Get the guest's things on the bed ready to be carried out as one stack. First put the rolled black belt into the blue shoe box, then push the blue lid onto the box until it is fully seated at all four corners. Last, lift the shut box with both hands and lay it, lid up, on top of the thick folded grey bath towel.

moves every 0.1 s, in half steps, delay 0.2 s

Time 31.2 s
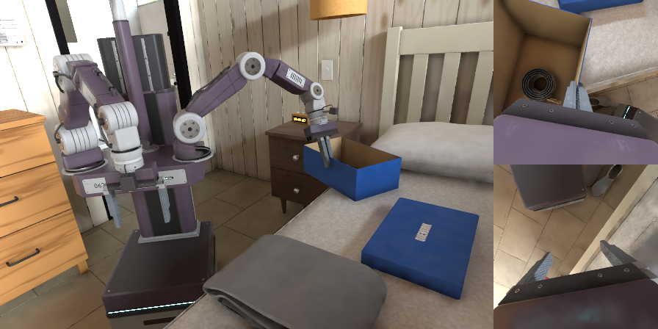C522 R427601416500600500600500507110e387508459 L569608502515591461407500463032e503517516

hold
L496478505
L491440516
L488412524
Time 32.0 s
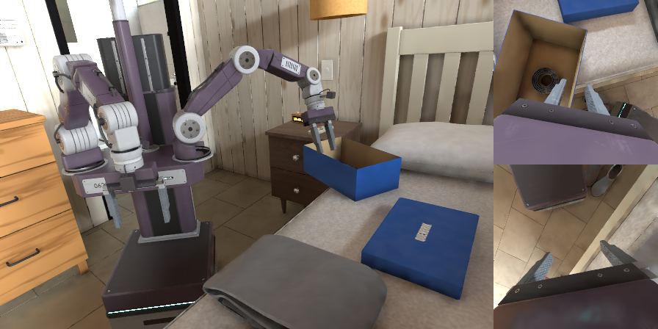C522 R427601416500600500600500507110e387508459 L567591507516591461407500463045e497510517

hold
hold
L507500458513528486540
L517504414527558474540
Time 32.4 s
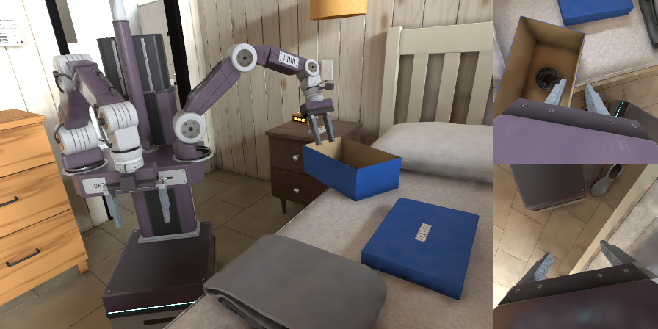C522 R427601416500600500600500507110e387508459 L566588507515591461407500463045e496510517

L520504394533572469540
L521504396532572467522
L521504396532570467500
L521502396530570468500
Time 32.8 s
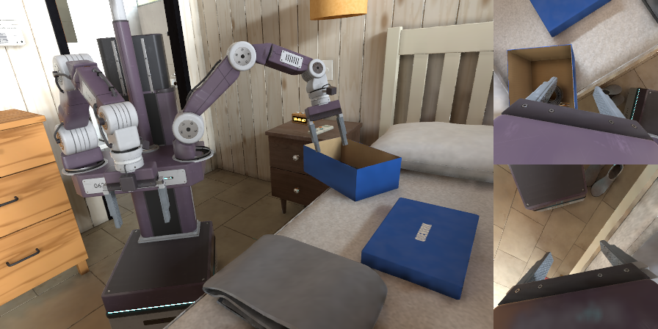C522 R427601416500600500600500507110e387508459 L570590491518594471402520504096e496507504

L523502395530572468500
L523502395529572466500
L523502395529570466500
L523502395530570468500
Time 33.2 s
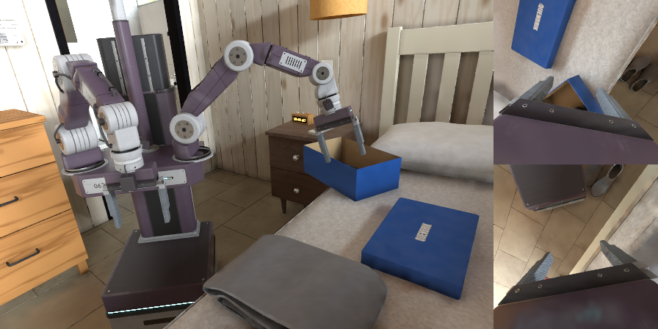C522 R427601416500600500600500507110e387508459 L575591468528594481426534558100e496508491

L525502394530570468500
L525502394530570468500
L524502392529570466500
L524502392529570466500
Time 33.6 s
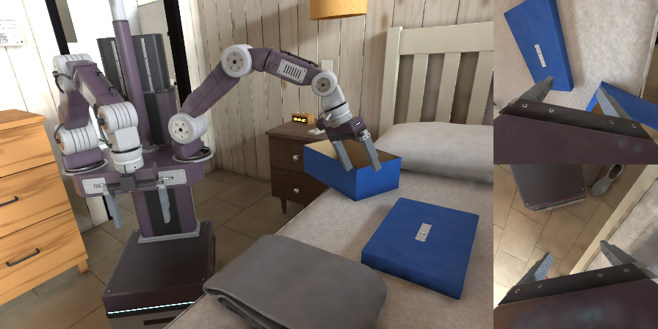C522 R427601416500600500600500507110e387508459 L580592446541590484474528592100e496513479

L524508401527564470500
L523520415523554474500
L523544440516538483500
L522564465508520489500
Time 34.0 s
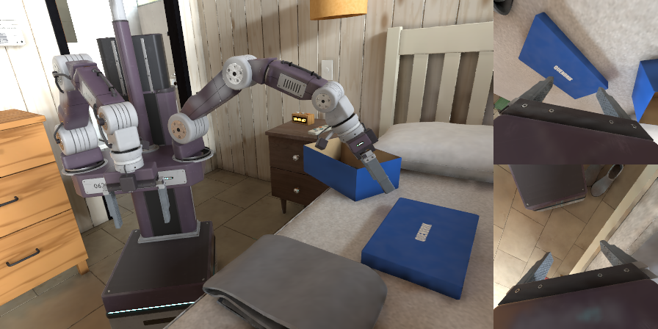C522 R427601416500600500600500507110e387508459 L585594423552583480525507596100e498522469

L523578483
L520578494
L512550501
L505516504
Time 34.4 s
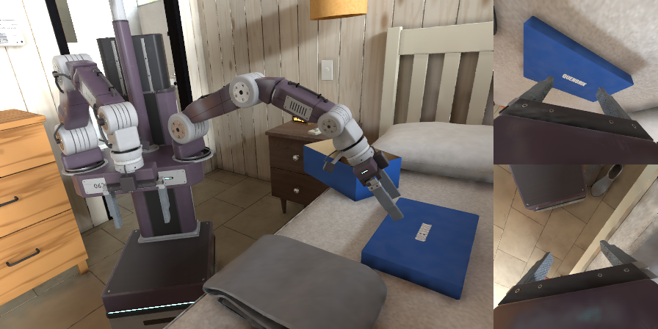C522 R427601416500600500600500507110e387508459 L590608416554581478539499592100e503534465

hold
L500498504500500500500
hold
hold
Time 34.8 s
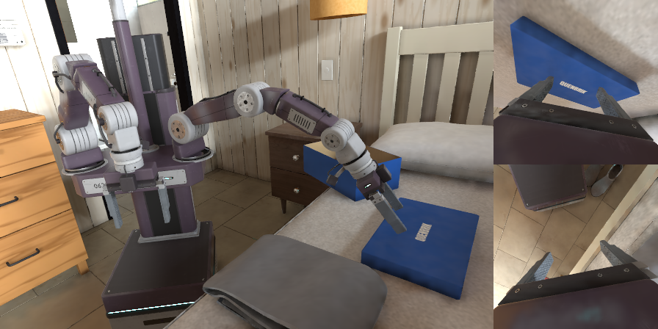C522 R427601416500600500600500507110e387508459 L591612416555581478538500592100e503536465

L499512503
L498526501
L498528501
L498516501
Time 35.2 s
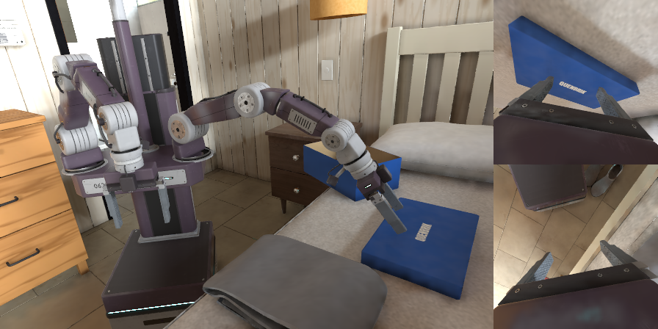C522 R427601416500600500600500507110e387508459 L591614416554581478538500592100e504538464

L497508504
hold
hold
L485504497501500502500
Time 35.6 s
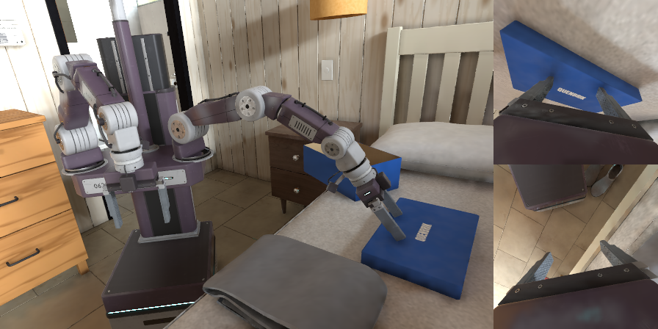C522 R427601416500600500600500507110e387508459 L591618416555581477538500592100e504539464

L469504489502500504500
L448506483504500507500
L430506483507500512500
L425506504506500515500
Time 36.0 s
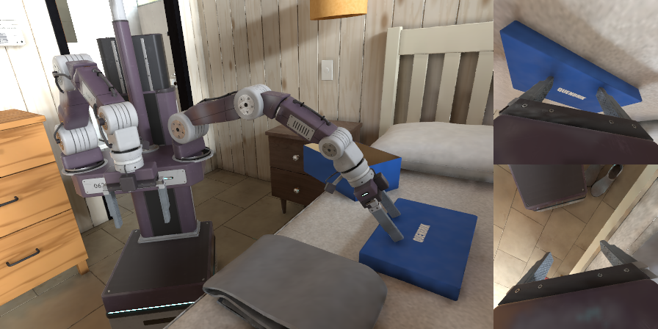C522 R427601416500600500600500507110e387508459 L587618414554581478538500592100e502536463

L427506528506500515500
R499498503 L430506547506500515500
L432506555506500515500
L434506558508500516500
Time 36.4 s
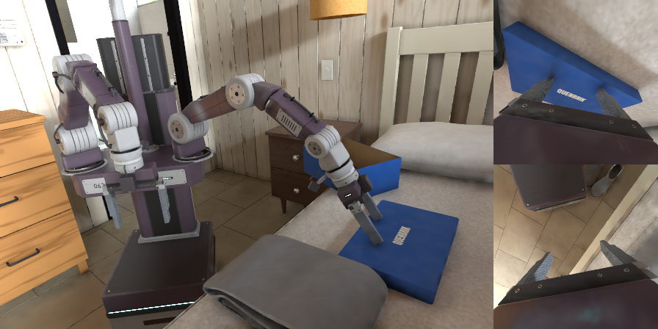C522 R427601416500600500600500507110e387508459 L573618416547586480538500592100e497525464

L432506559508500516500
L432506559506500515500
L432506559506500515500
L432506559508498516500
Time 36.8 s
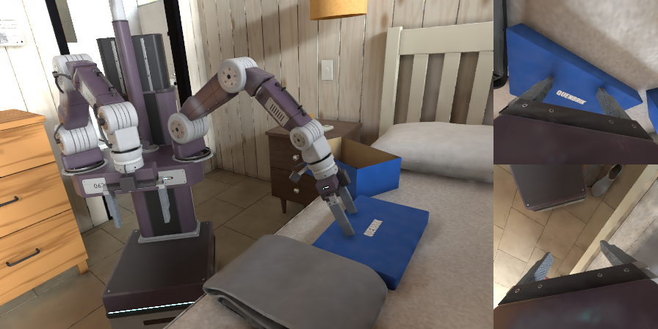C522 R427601416500600500600500507110e387508459 L559618427538591484539500592100e493515469

L432506559508498516500
L434504558506500515500
L433504556506500515500
L433504556508500514500
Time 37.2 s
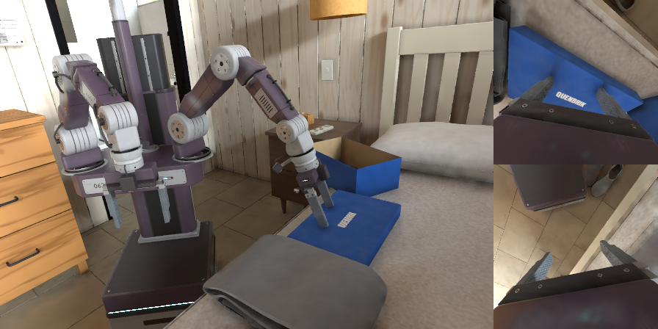C522 R427601416500600500600500507110e387508459 L546618439530594487539500592100e488508474

L431504557508500514500
L432504559506500515500
L438504554508498514500
L460504535505498509500
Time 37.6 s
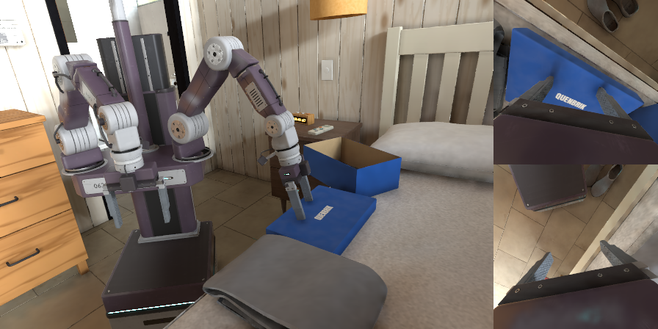C522 R427601416500600500600500507110e387508459 L533619451522597491539500592100e483502480

hold
hold
L495502503
hold
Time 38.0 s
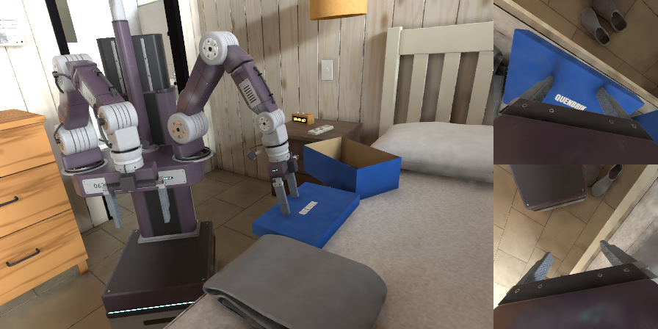C522 R427601416500600500600500507110e387508459 L526619456517598493538500592100e482501481

hold
hold
R484498488500504500500 L494472501501502502465
R471498475500510500500 L487448500505510504500
R463498472499512498500 L458464498516532509500
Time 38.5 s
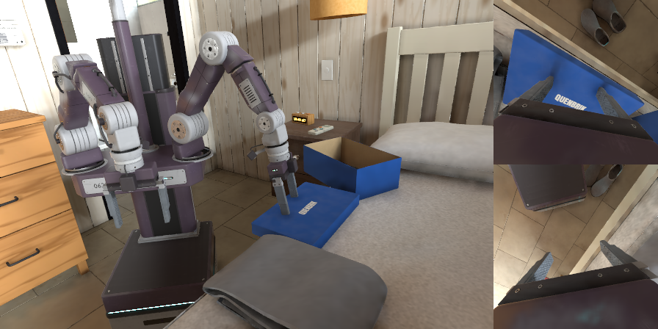C522 R427601416500600500600500507110e387508459 L526619457516598493538500592100e481500482

R463500472500512500500 L427500496526556515500
R464500471500512500500 L414518501533570519500
R463500474500512500500 L414518510534574521500
R462498475498512501500 L419514518536574521500
